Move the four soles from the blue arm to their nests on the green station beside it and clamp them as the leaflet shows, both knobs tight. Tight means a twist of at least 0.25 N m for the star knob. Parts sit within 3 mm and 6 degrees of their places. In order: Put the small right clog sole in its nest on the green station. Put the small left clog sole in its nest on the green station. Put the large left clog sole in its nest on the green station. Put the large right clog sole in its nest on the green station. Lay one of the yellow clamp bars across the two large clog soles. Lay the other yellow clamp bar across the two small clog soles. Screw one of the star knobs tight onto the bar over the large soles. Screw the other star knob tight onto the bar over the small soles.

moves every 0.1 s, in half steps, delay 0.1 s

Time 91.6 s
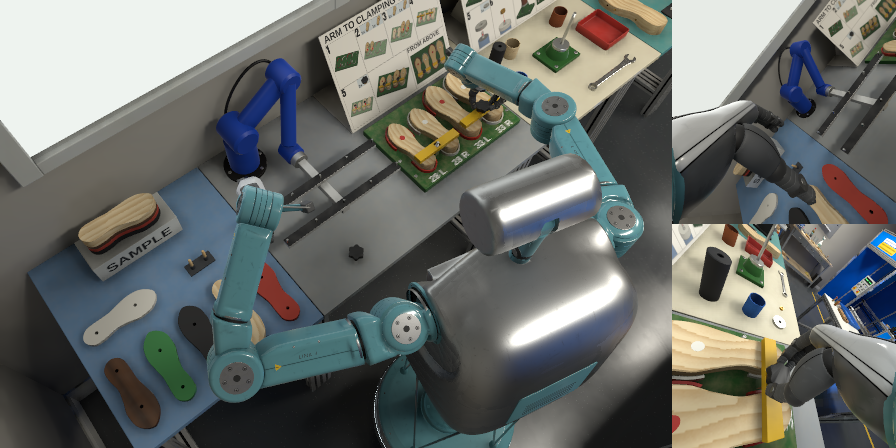C561 R604814522500600500600500509033t516522624i520569625m504569625e624756461 L461754397500600500542500409096t515512623i521394624m504394625e457746315

hold
hold
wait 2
Rt500518496i500488497m501494498
Rt500502500i500499500m500499500
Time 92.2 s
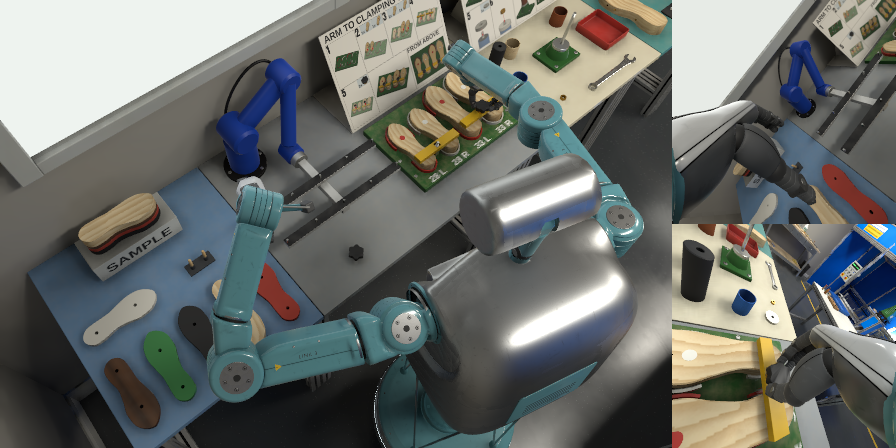C561 R604814522500600501600500500033t516521624i521570625m504570625e616758459 L461754397500600500542500409096t515512623i521394624m504394625e457746315

R499502496t500499500i500501500m500501500
Rt500499500i499502500m500502500
R497500496t500499500i499502500m500502500
R498498498498498500500t500498500i500502500m500503500
R498498500500484500500t499493500i500508500m500507500
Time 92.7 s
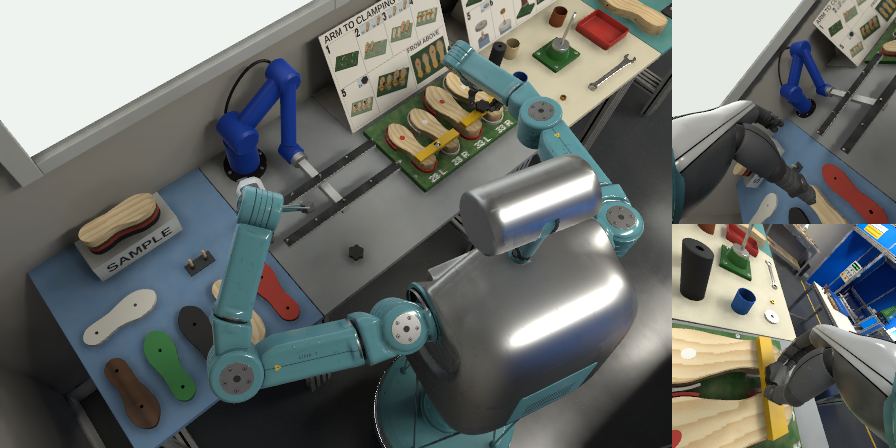C561 R604814521500600500600500500039t516519624i520573625m504572625e616758459 L461754397500600500542500409096t515512623i521394624m504394625e457746315

R498500498500468500500t499492500i501511500m500510500e562480518
R502502498500450502500i501508500
R502502498500436502500i501503500
R500500498498426502500t500499500
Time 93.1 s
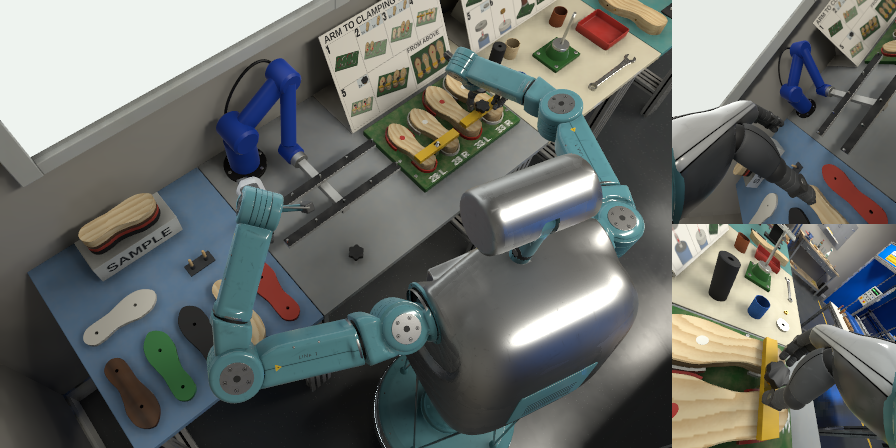C561 R604814521500600500596500528056t515512624i521583625m504582625e627754462 L461754397500600500542500409096t515512623i521394624m504394625e457745315

R498498498498420500500
R498500498500416500500e587480497
R498500500500416502500
R500500498500418502500
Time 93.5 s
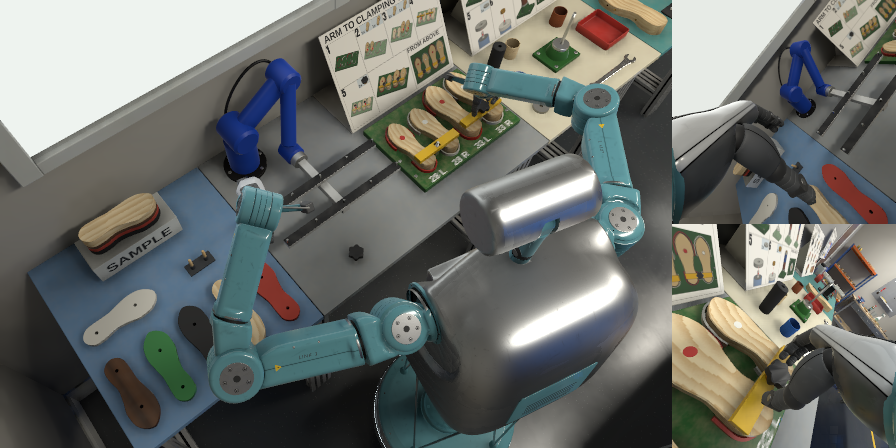C561 R604814521500600500564500577057t515511624i521583625m504582625e646751462 L461754397500600500542500409096t515512623i521394624m504394625e457745315

R500500500500418502500e574490485
R500500500500418502500
R498500500500418502500
R500500498500418502500
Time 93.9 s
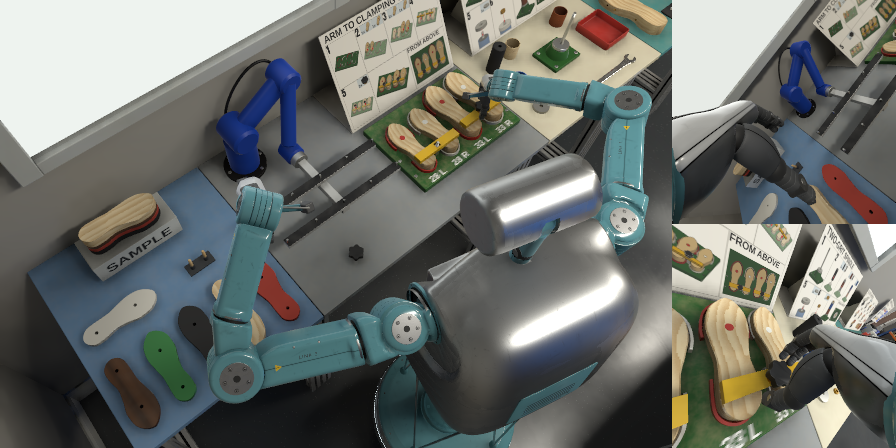C561 R604814521500600500509500600057t515511624i521583625m504582625e661749459 L461754397500600500542500409096t515512623i521394624m504394625e457745315

R500500500500422500500
R500500500500436500500
R500498502500454502500
R500500502500472502500
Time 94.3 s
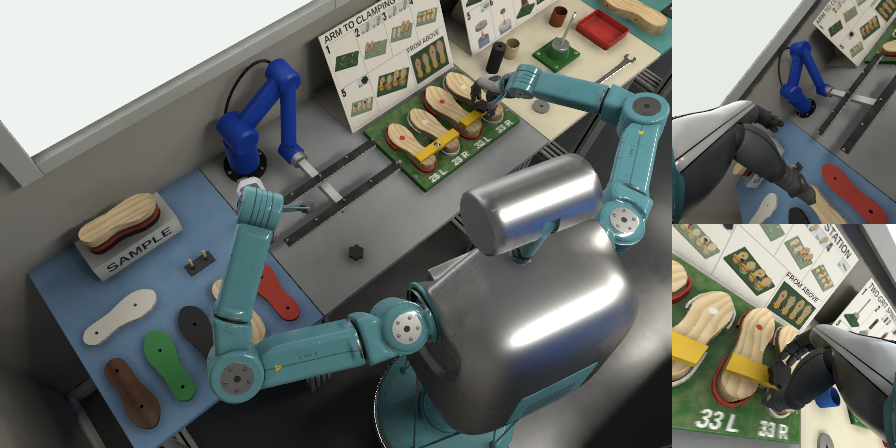C561 R604814520500600500458500591057t515511624i521583625m504582625e670750456 L461754397500600500542500409096t515512623i521394624m504394625e457745315

R502500500500488500500
R500500500500496500500
hold
R500502500
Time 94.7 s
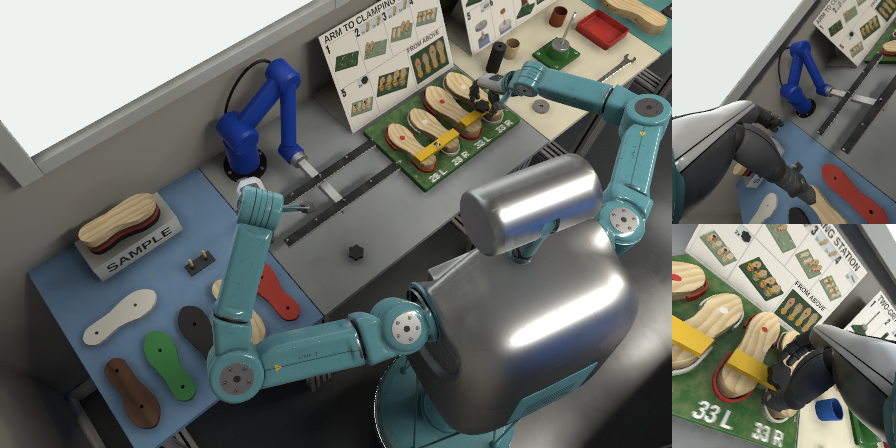C561 R604814521500600500450500587057t515511624i521583625m504582625e672751455 L461754397500600500542500409096t515512623i521394624m504394625e457745315

hold
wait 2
R500500500500502500500t500503500i500497500m500497500
R500500500500504500500t500505500i500495500m500495500
R502500502500502500500t500505500i500495500m500495500e498494502
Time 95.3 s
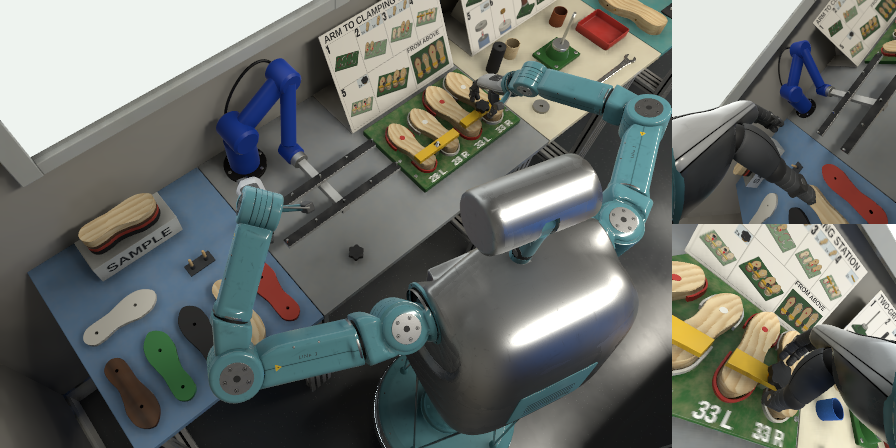C561 R604814521500600500450500587056t515511624i521582625m504582625e672751455 L461754397500600500542500409096t515512623i521394624m504394625e457745315

R503500504500498500500t500504500i500495500m500495500e498494502
Rt500504500i500495500m500495500
Rt500504500i500495500m500495500
Rt500504500i500495500m500495500
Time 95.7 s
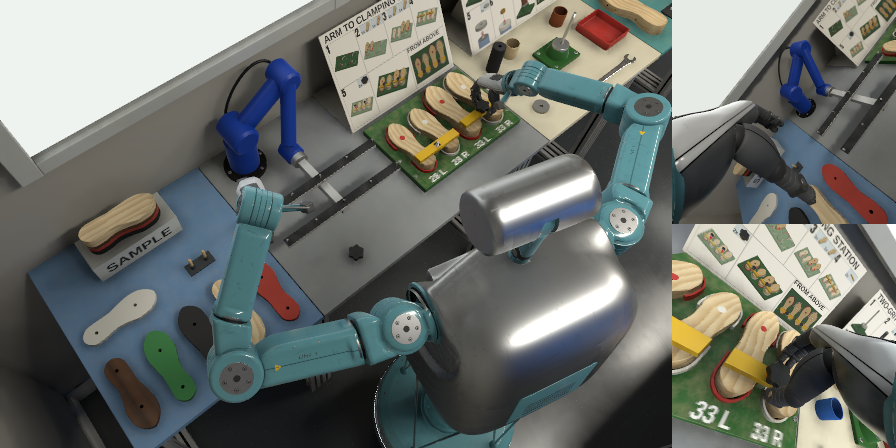C561 R604814521500600500450500587044t515517624i521575626m504575625e671750455 L461754397500600500542500409096t515512623i521394624m504394625e457746315

Rt500504500i500495500m500495500
Rt500504500i499500500m500499500
Rt500501500i500498500m500499500
Rt501512497i500491498m500495498
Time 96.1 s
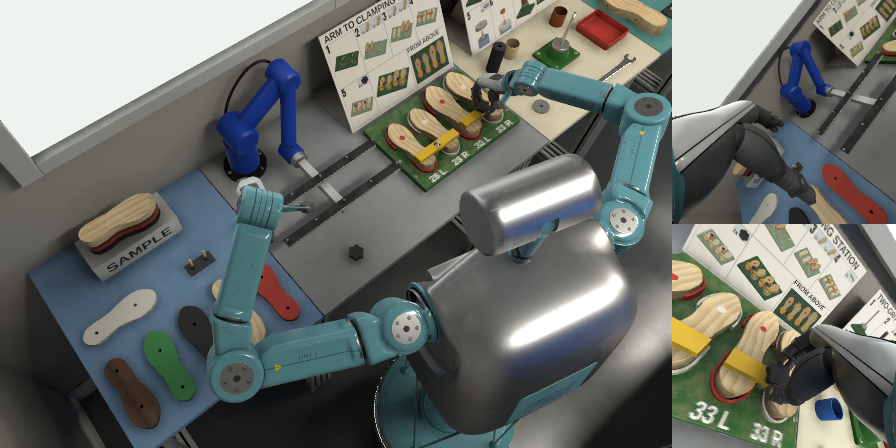C561 R604814521500600500450500587037t515521625i521573626m504572626e671750455 L461754397500600500542500409096t515512623i521394624m504394625e457746315

Rt502524494i499482496m501490497
Rt503531490i499477493m501487496
R500500498500502500500t501524493i499483495m501490497
R500500498500518500500i499483495
R500500498498536500500t502527491i499481494m500490496
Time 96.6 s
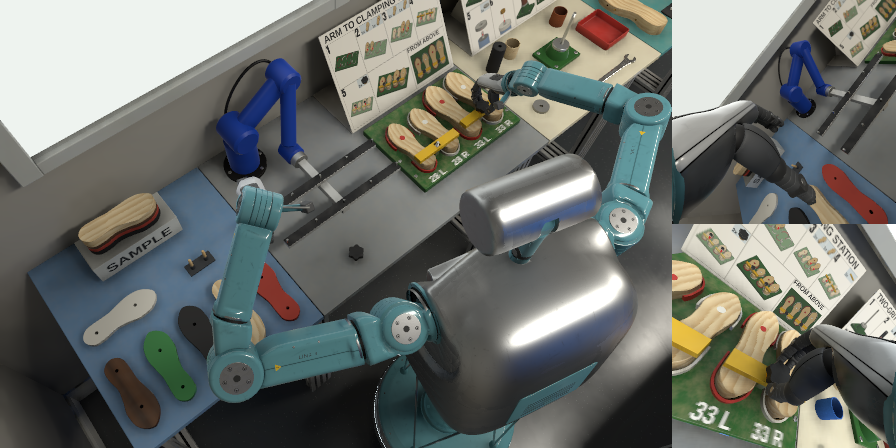C561 R604814521499600500452500588033t516523624i522571625m504571625e671750455 L461754397500600500542500409096t515512623i521394624m504394625e457746315

R502500500498546498500t503530490i499479493m500488496
R502500500500548498500
R502500498500548500500
R502500498500550500500e470492510
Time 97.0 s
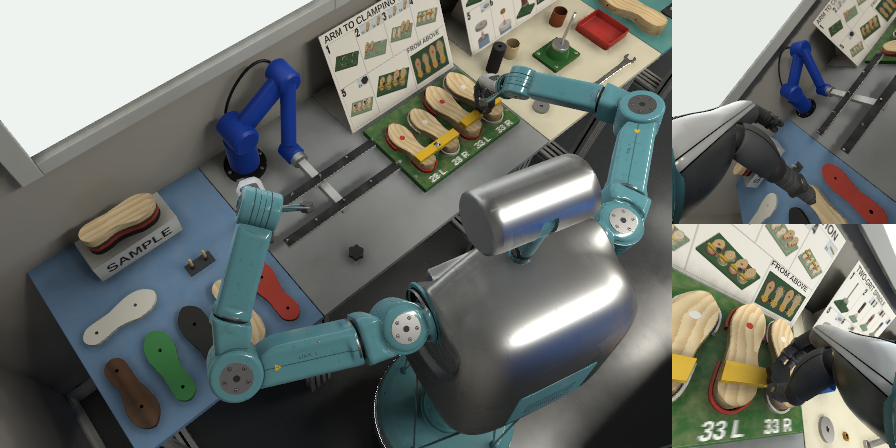C561 R604814521500600499482501598033t515523624i522570625m504571625e668750457 L461754397500600500542500409096t515512623i521394624m504394625e457746315

R502500498500550498500
R502500498500548498500
R502500498500548500500
R502500498500548500500
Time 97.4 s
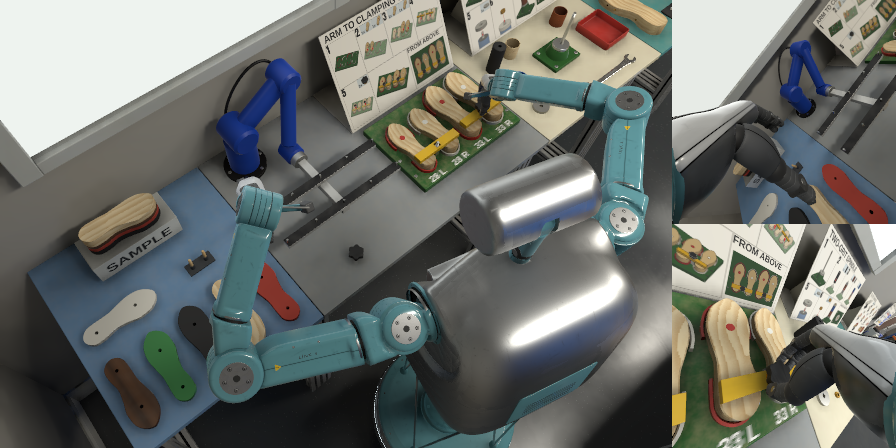C561 R604814521500600500517500599033t515523624i522571625m504571625e662749459 L461754397500600500542500409096t515512623i521394624m504394625e457745315

R502500498500550498500
R502500498498550498500
R502500498498548500500e455500508
R502500498500548500500
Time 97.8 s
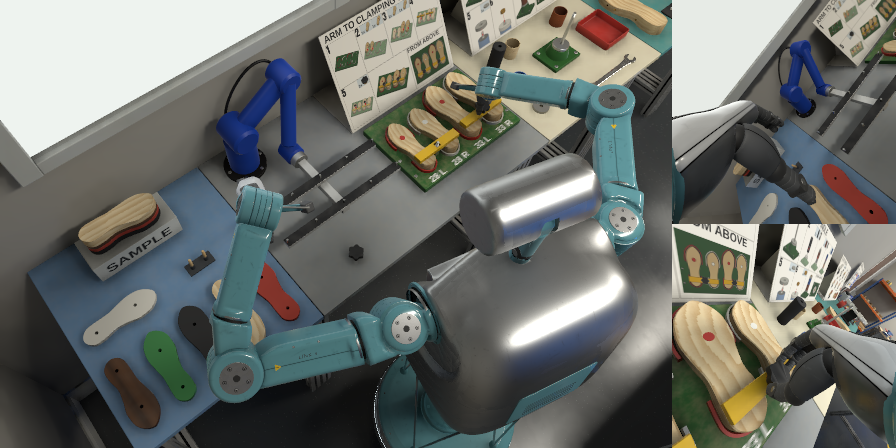C561 R604814521500600499550501587033t515523624i522570625m504571625e654750461 L461754397500600500542500409096t515512623i521394624m504394625e457745315

R502500496500548498500
R502500496500550498500
R502500496498550500500
R502500496498550500500
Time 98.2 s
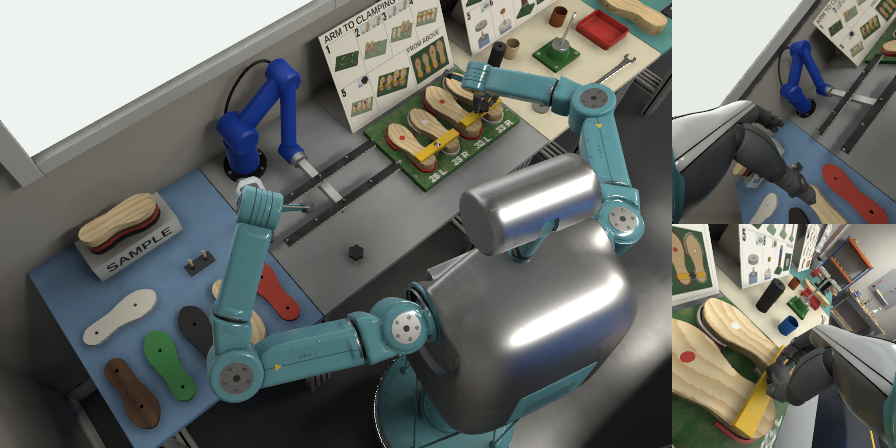C561 R604814522500600500577500564033t514523624i523570625m504571625e644751463 L461754397500600500542500409096t515512623i521394624m504394625e457745315

R502500496500550498500
R502500496500546498500t507530490
R502500496500536500500
R503500494498526500500
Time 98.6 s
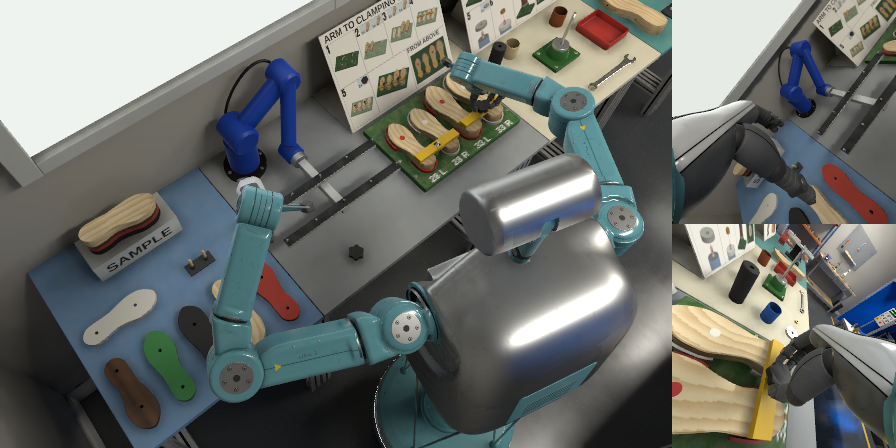C561 R604814522500600500593500536032t512524624i523570625m504571625e634754463 L461754397500600500542500409096t515512623i521394624m504394625e457745315

R503500494498520500500
R502500496500518500500
R502500496500518498500t509530490
R503500494498518498500
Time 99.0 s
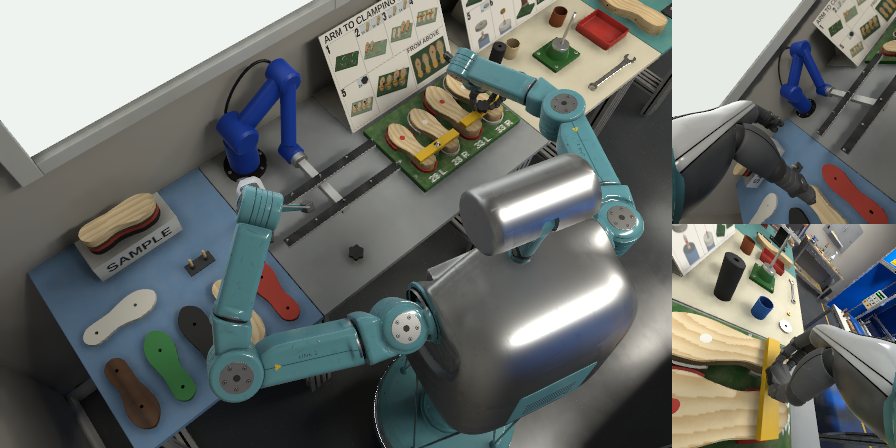C561 R604814522500600500597500524032t512523624i524570625m504570625e629755462 L461754397500600500542500409096t515512623i521394624m504394625e457745315

R501500494498512500500
Rt511530490
hold
hold
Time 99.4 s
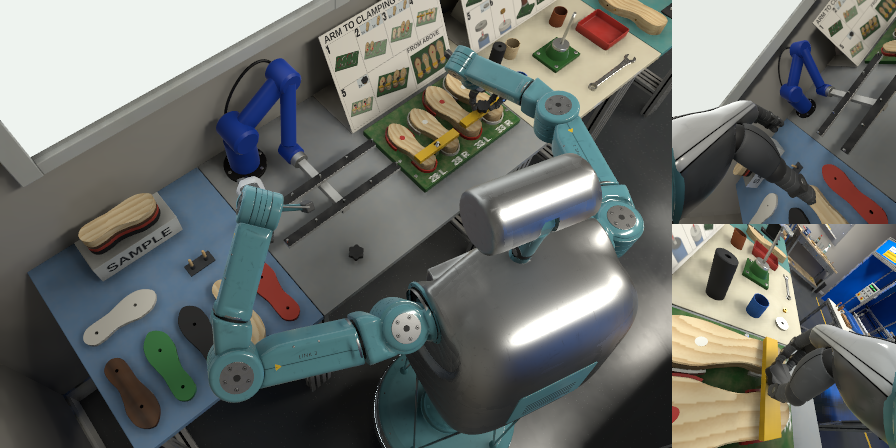C561 R604814522500600499598500519032t513523624i524570625m504570625e625756462 L461754397500600500542500409096t515512623i521394624m504394625e457745315

R500498498500500500500
hold
hold
Rt511530489i496479493
